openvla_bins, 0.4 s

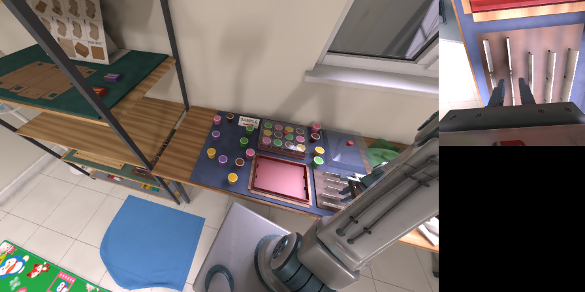R 554 227 652, 1 59 80, 27 -78 57, 26. Base. Camera 724, 0 -59 -81

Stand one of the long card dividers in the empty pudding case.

129 134 137 128 128 128 60 128 128 128
